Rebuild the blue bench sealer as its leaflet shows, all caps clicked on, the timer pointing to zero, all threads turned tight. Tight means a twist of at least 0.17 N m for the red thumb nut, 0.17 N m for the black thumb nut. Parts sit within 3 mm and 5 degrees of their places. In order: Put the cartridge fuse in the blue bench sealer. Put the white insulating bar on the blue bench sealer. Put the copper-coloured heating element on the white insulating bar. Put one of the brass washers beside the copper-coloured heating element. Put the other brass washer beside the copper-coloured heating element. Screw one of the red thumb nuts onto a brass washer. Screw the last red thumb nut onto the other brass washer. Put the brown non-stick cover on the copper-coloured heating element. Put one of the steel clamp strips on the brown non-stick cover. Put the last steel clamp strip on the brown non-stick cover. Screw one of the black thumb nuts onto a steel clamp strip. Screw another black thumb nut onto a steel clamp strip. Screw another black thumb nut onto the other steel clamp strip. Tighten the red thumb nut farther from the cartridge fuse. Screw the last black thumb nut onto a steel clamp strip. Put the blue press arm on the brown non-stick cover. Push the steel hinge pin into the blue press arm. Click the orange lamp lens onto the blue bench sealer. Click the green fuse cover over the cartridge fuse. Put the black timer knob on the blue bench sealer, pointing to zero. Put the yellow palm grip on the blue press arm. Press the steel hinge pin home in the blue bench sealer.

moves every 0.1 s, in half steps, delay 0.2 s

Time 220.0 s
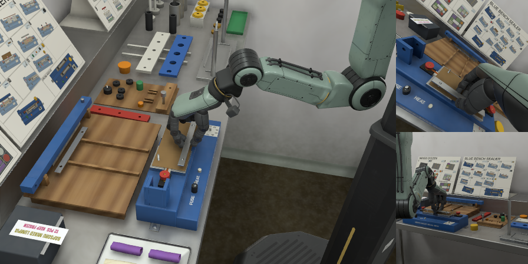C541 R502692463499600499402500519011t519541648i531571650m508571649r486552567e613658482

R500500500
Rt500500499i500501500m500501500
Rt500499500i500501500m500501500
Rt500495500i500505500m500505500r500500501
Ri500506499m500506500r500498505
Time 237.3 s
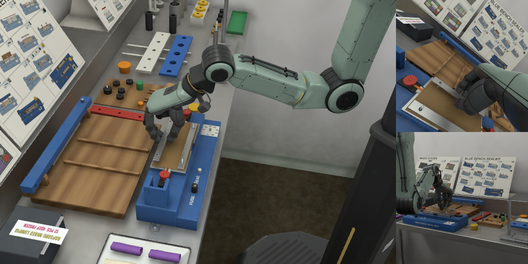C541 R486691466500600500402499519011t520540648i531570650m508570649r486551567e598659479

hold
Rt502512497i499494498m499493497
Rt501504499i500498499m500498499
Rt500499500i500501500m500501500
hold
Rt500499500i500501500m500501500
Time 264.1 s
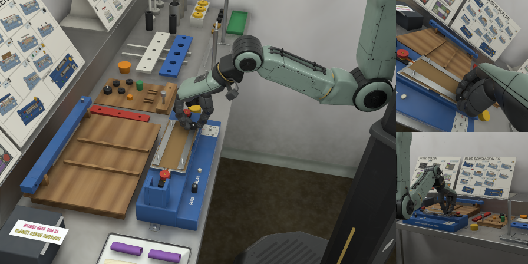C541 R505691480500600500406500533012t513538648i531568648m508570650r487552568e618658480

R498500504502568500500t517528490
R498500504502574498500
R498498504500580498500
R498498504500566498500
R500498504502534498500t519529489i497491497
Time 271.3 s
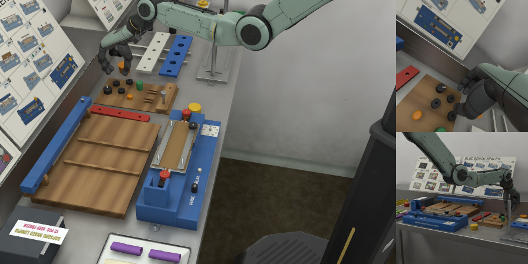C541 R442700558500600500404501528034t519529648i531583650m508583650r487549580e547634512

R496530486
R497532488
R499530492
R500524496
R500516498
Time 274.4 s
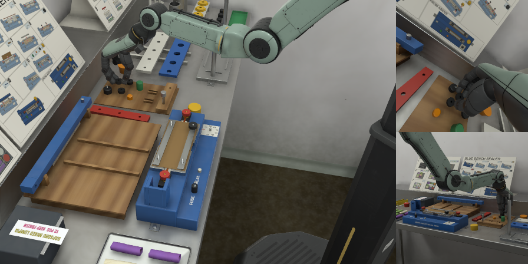C541 R446702546500600500404500528015t520538648i531573650m508571650r487550569e553642505

R548482410
R548484410
R548484410
R548484410498496498500
R548486410498492498500
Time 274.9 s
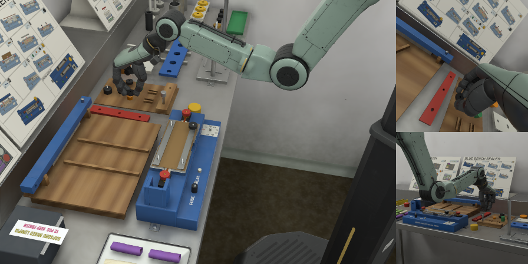C541 R458696522499600500404499528015t520538648i531573650m508571650r487551567e570652491

R548486408500488498500
R548486408500486498500
R550486408498486498500
R550488410498486498500
R548488410498486498500
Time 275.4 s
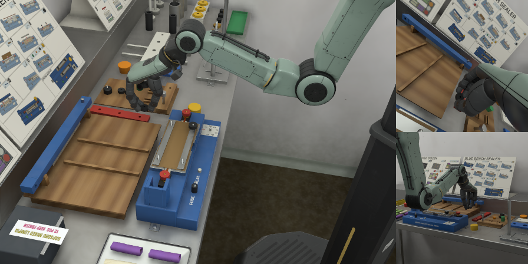C541 R472692497500600501402499520015t520538648i531572650m508571650r487551567e584657483

R548488410498486498500
R548490408498484498500
R548490408498484500500
R550490408498486498500
R546492412498486498500
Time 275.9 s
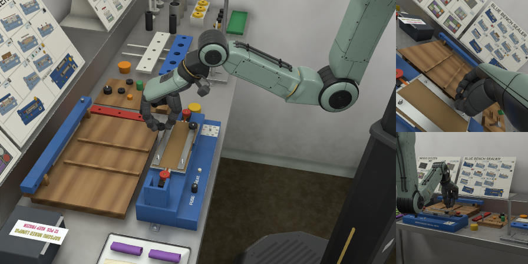C541 R485688472500600500400500507015t520538648i531573650m508571650r487551567e597659479

R541494421500488500500
R535498434498490498500
R527498451498492498500
R515500470498494498500
R505500489
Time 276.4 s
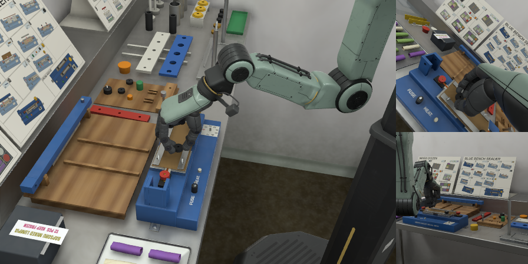C541 R497686450500600501400500496015t520538648i531573650m508571650r487551567e604659479

hold
R500500500
hold
R500506500
R498512502
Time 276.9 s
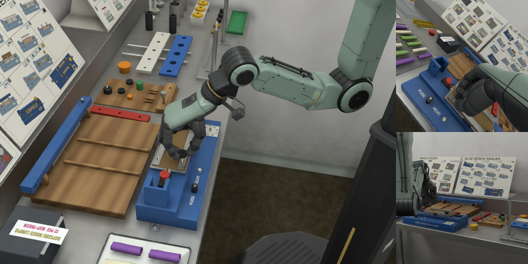C541 R499686446500600500400500493015t520538648i531573650m508571650r487551567e604659480

R498514500
R500512500
hold
hold
hold
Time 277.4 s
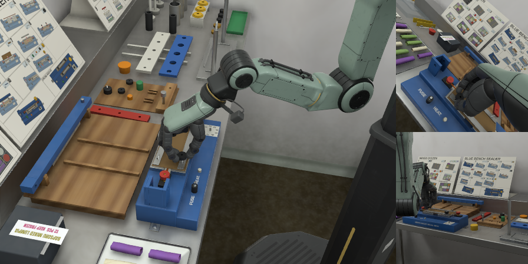C541 R498688446500600500400500493015t520537648i531572650m508571650r487551567e605659480

R500504500
R500508500
R500510500
R500508500500504500500
R500504500500526500500
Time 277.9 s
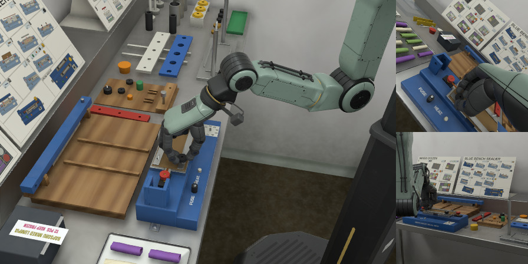C541 R498690446500600500400500493015t520537648i531572650m508571650r487551567e605659480

R500502500500550500500
R500502500502560500500
R500502500502566500500
R500502500500570500500
R500502500500574500500
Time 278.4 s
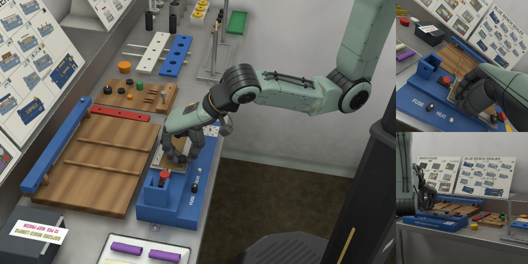C541 R499691446500600500403500524015t519537648i531572650m508571650r487551567e603659479

R498502500500580498500
R498502500502568498500
R498502500502536498500
hold
Rt503516496
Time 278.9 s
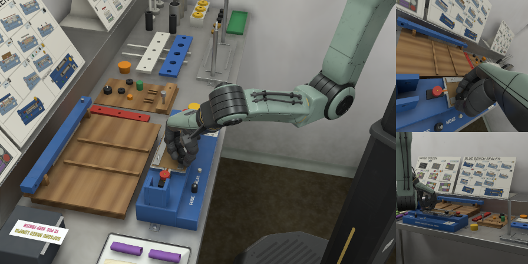C541 R499691446499600500443500582015t519537648i531572649m508571650r487551567e590657470

hold
R488502503t501509498i499497499m500496498
R465500510t499501500i500499500m500499500
R448498522t500501499i500502500m500501500
R450500536t502505499m500503501
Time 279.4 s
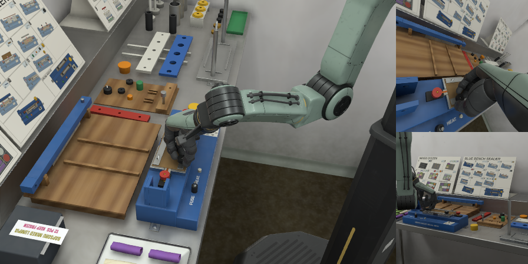C541 R498691446500600500444500583017t517534649i531570649m508569649r487551567e588657469

R471504546t500508498i500503500
R499502546i500502500m500503500
R522498536t499498500i500506501m500507500r500499503
R538496516t500493501i500509501m500511500r500498507
R538500496i500508501r500497509
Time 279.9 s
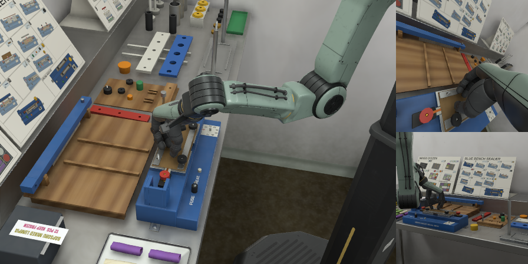C541 R490691456500600499444501583020t519534648i531574649m508573650r487551567e584656469

R532502476t501497500i500505500r500498508
R518502464r500499505
R499500458r500500503
R482500464t503495501
R461500476t507496501
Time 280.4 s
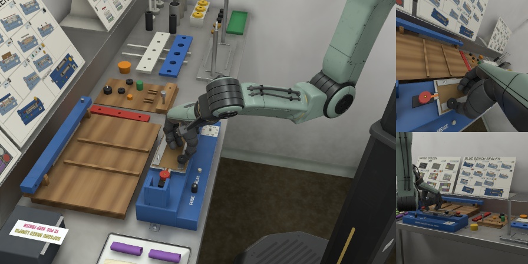C541 R499691452500600500444500583032t516532648i531583650m508583650r487548578e591658471

R453500497t509501500
R458500523t509506500
R476500539t505508499
R499498544t501509499
R518498536t498505499
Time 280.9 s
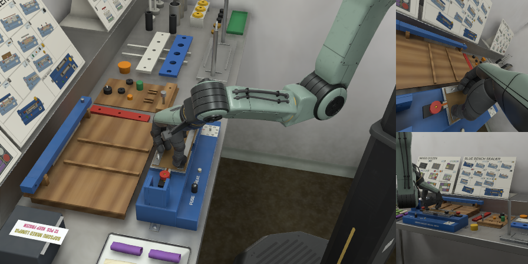C541 R491691450500600500444500583042t522522649i531583650m508583650r487548579e584656468

R534500516t496501500
R538500496t496499500
R532502476
R518502464t498495501
R501500458
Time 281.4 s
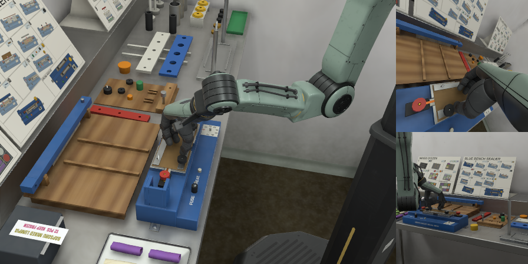C541 R497690456500600500444500583031t520534648i531583650m508583650r487548579e590658472

R480500462t503492502
R461500474t507493502
R453500497t510498501
R458500523t509504500
R476500539t505507499
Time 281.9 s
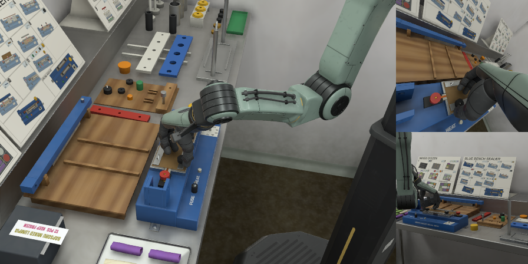C541 R494691448500600500444500583043t516521650i531583650m508583650r487548579e586657468

R499498542t501509499
R520498536t498508499
R534500518t496505499
R536500498t497501499
R532502476t497499500
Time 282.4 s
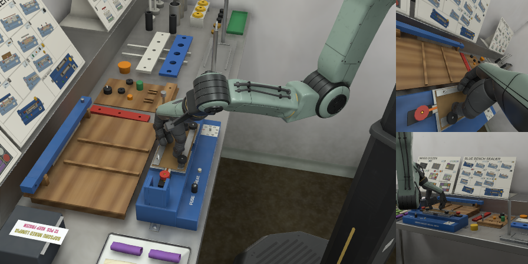C541 R493690457500600499444500583034t523530649i531583650m508583650r487548579e586657471

R518502464t498496501
R501500458t499492502
R482500462t502490502
R461502474t507490502
R453502495t511496501
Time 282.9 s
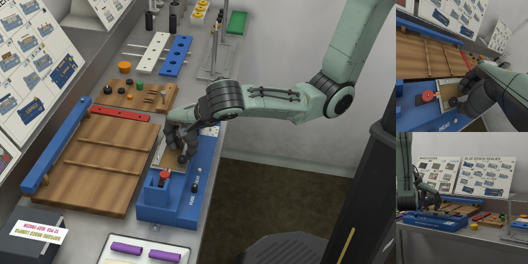C541 R498690450500600500444500583032t511532648i531583650m508583650r487548579e590657471

R456500521t511503500
R474500539t507507500
R497498545t503509499
R520498536t499508499
R536500518t497505499
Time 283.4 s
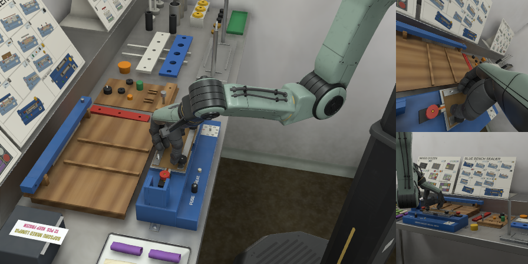C541 R490691453500600500444500583040t525524649i531583650m508583650r487548579e584656468

R538500498t496502500
R532502476t495498501
R518500464t496495501
R499500458t498491502
R488500461t501490502
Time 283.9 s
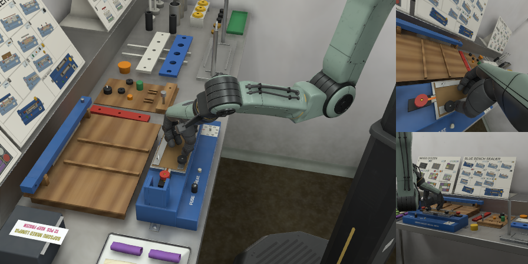C541 R498691454500600500444500583028t518536647i531583650m508583650r487548579e591658472

R487500475t507491502
Rt509496501
Rt507499500
Rt504501499
Rt501503499
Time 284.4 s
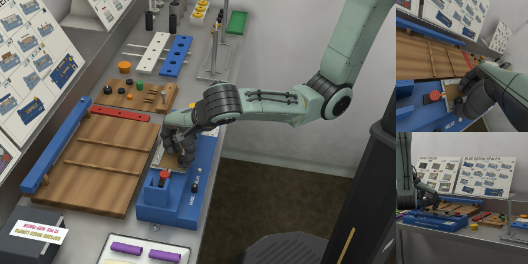C541 R497691448500600500444500583040t520524650i531583650m508583650r487548579e588657469

R498500498t500505499
R482500498t499505499
R466500500t499505499
R462500516t500507499
R470500534t500509499
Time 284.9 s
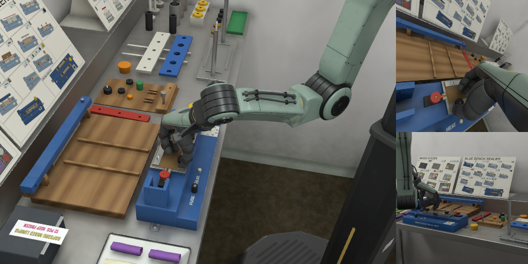C541 R495691448500600500444500583041t520523649i531583650m508583650r487548579e587657469

R489500542t498509499
R511498541t497507500
R529498527t498500500
R539500508t500497501
R535500486
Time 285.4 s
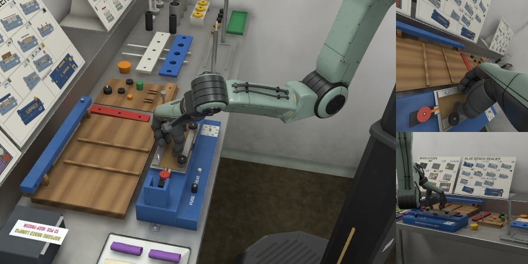C541 R492691456500600499444500583031t520533648i531583650m508583650r487548579e585657470

R527500469
R510502461t501496500
R491502459t502494501
R470500469t506493501
R454500483t509496501
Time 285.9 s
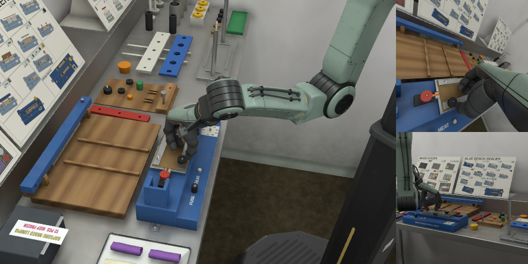C541 R499691451500600500444500583031t513533648i531583650m508583650r487548579e590658471

R455502509t511502500
R463500532t508507500
R487498544t504508499
R509498541t500508499
R529500525t497503500
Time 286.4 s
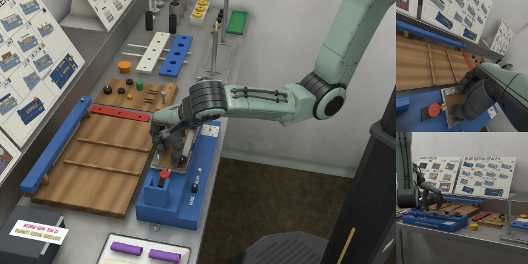C541 R490691452500600500444500583039t524525649i531583650m508583650r487548579e584656468

R537500508t495501500
R535500486t496499500
R527500469t497497500
R512502460t499494501
R491502457t501492502
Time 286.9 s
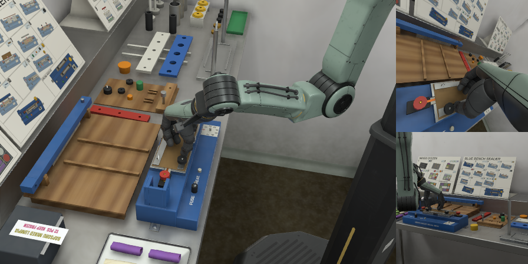C541 R497691455500600500444500583029t519535647i531583650m508583650r487548579e590658472

R472500467t504491502
R460500480t509494502
R460502503t510500501
R466500522t507504500
R482498534t503506499
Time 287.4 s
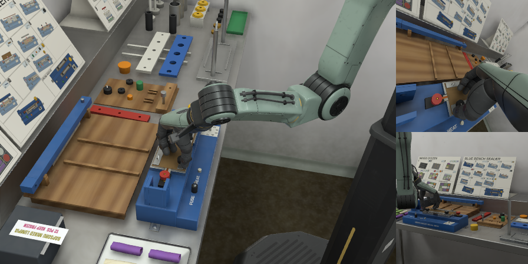C541 R493691447500600500444500583043t518521650i531583650m508583650r487548579e586657468

R496498537t500506499
R514500531t498505499
R527500523t496503499
R531500509t496501500
R534500494t497499500
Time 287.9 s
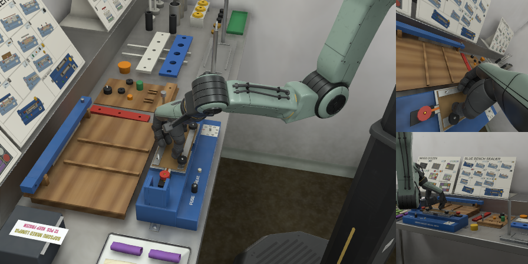C541 R492691456500600500444500583034t523530649i531583650m508583650r487548579e585657470

R528500479
R518502468t499495501
R504500463t500494501
R488500463
R471500471t505493501
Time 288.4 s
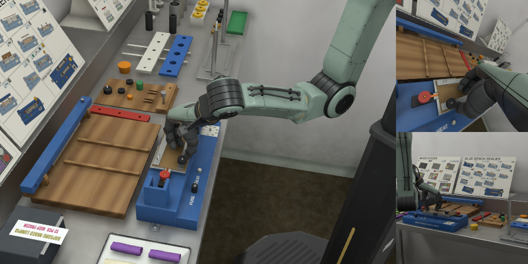C541 R499691453500600500444500583030t517534648i531583650m508583650r487548579e591658472

R460500486t507498501
R460500507t508502500
R466500522t507506500
R482500532t503507499
R496498537t500507499
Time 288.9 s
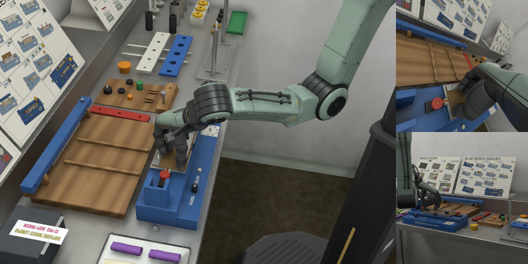C541 R492691448500600500444500583042t520522649i531583650m508583650r487548579e584656468

R512498533t498504499
R525500523t496502500
R533500508t497500500
R534500494
R521500492t498497500
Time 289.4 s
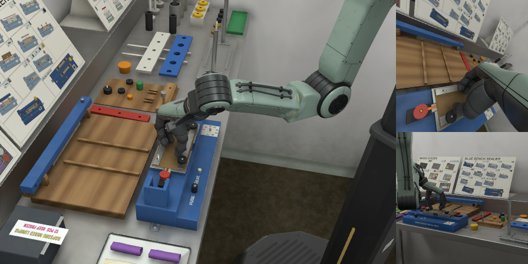C541 R494691457500600500444500583034t521530648i531583650m508583650r487548579e587657471

Rt499496501
hold
R500502500t500496501
R502502498t501498500i500499500m500499499
R506500485t501499500
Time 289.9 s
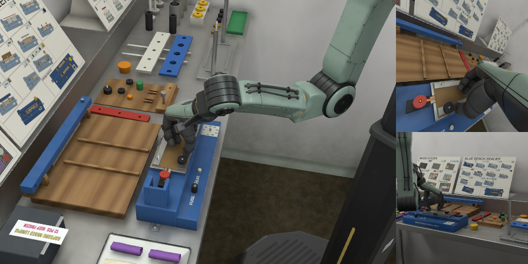C541 R497691456500600500444500583034t518531648i531583650m508583650r487548579e591658472

R511500471m500499500
R502500464t502496501
R489500461t504495501
R490498467t507494502
R497498472500496500500t510495502
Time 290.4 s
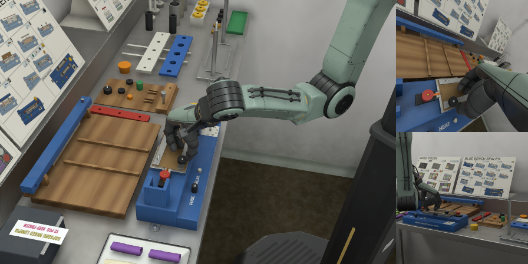C541 R499691451500600500444500583030t513533647i531582650m508582650r487548579e590658471

R500500486500468500500t509499501
R502500496500434500500t501502500
R504498502498422500500t498503499
R502496504498422500500
R500498500498426502500
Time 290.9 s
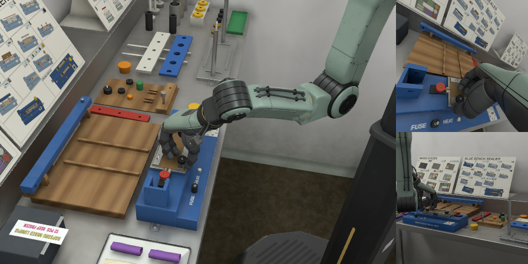C541 R498691446501600501420500560035t522528649i531582650m508582650r487548579e593658473

R498500498498432502500t499500500
R498500498498436502500
R500500500498438502500
R502498502498440502500
R502498502500440500500
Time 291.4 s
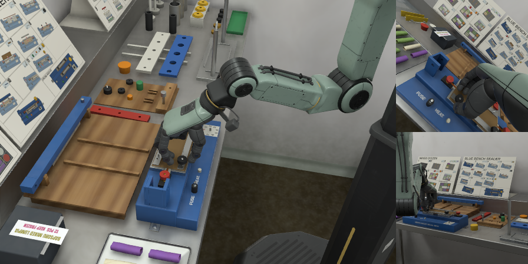C541 R498691445501600500400501498033t520530649i531582650m508582650r487548579e604659479

R500500500500440500500
R498500500498440500500
R498500500498438500500
R500500500500434500500
R502500502500430500500
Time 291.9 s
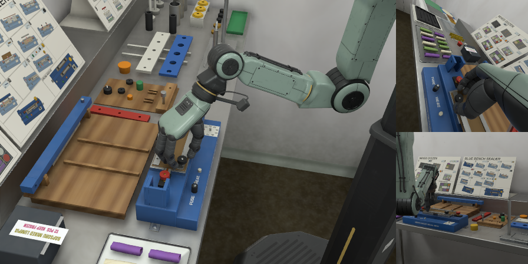C541 R498690445500600500418500443033t520530649i531582650m508582650r487548579e602659479

R500498500500424498500
R500500500500420498500
R498502500500444498500
R500504500500478498500
R502502502
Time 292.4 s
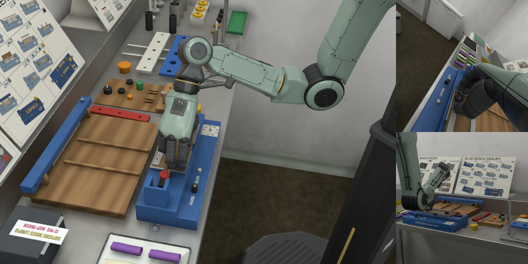C541 R498691445499600500473500404033t520530649i531582650m508582650r487548579e586657479

hold
hold
hold
hold
hold
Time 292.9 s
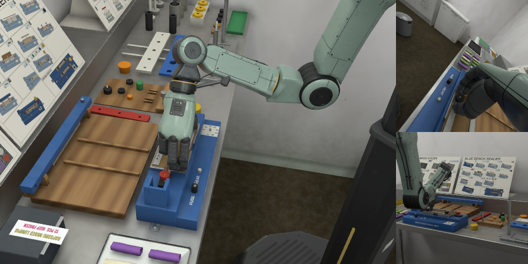C541 R498691445500600500478500403033t520530649i531582650m508582650r487548579e583657479

Rt500502500i500498500m500497500
Rt500505500i500495500m500495500
Rm500495500
Rt500504500i500495500m500495500
Rt500504500i500495500m500495500
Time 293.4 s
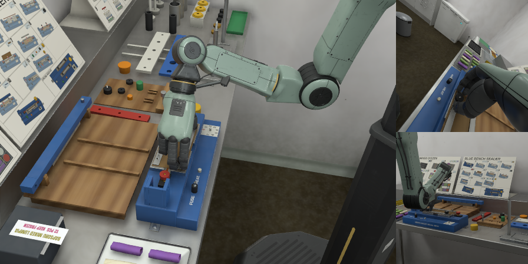C541 R498691445500600500477500403027t520533649i531579650m508579650r487548579e583657479

Rt500499500i500495500m500495500
Ri500495500m500494500
Ri500495500m500494500
Rt500504499i499498499m500498499
Rt501516496i498494497m499494496r500500498
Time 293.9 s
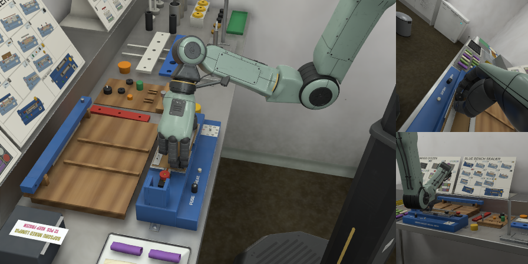C541 R498691445500600500477500403019t520534649i531573650m508572650r487548579e583657479

Rt502526492i498490496m499490494r500500496
Rt503529490i498487495m499488494
R500500500500514500500i498486495m499487494r500500496
R500500498500546500500r500500497
R500498498500570500500r500500497
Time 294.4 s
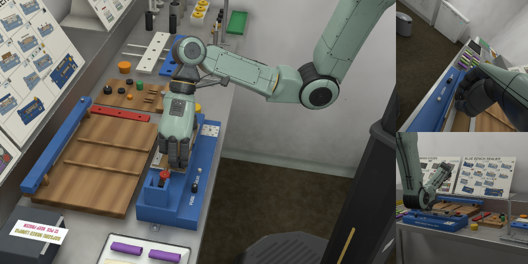C541 R498691446500600500476500403015t519537648i531572649m508570649r487548575e583657479

R500498500500576502500r500501497
R498500500500572502500
R498498498500568502500t509527491r500501497
R496498500500564502500
R496498500500562502500t511523493i498492497m500489495r500501497
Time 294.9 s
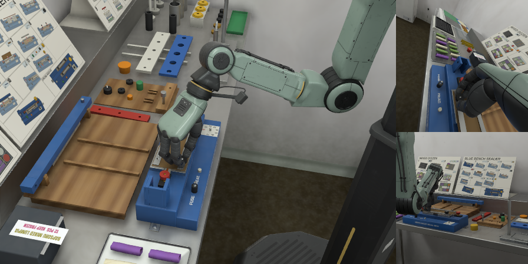C541 R499691445501600500423500436013t514538648i531569649m508570649r487549571e598659479

R496498500500562502500t511522493
R496498500500560500500t512525492i497491497m499488495r500502499
R496498502500560500500t512528490i497490496m499486493
R496500502502562500500
R496500502502564500500t513528490
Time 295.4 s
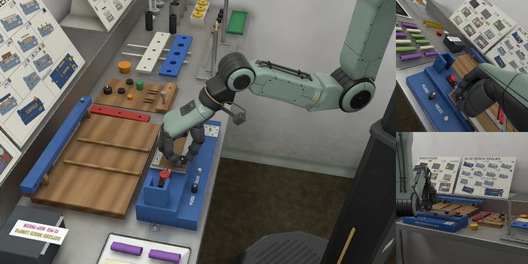C541 R498691445500600499401500489013t514538648i531568649m508571650r487551568e606659480

R496498502502566500500
R498498504502570500500
R498500504500576500500t516528490
R498500504500582498500
R501498506502586498500t519528490i498492497
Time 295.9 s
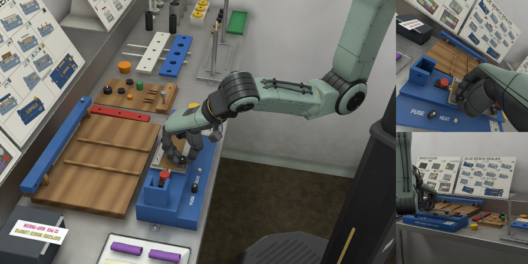C541 R498691445499600499413500549012t512538647i531567648m509571650r487552568e600659477

R501498506502560498500
R500498504502526498500t521529490m498484493
hold
Rt521529490i497490496m499487494
Rt520529489i497488495m500491495
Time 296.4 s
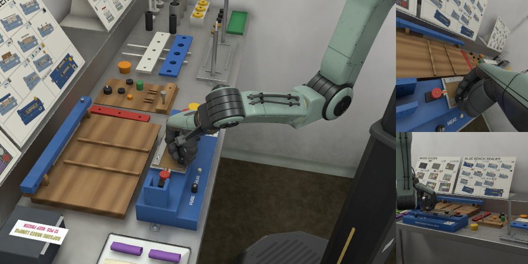C541 R499691446499600500447499585011t513538647i531569649m508568649r487552568e588657469

R494500499
hold
hold
hold
hold
Rt520529489i496486494
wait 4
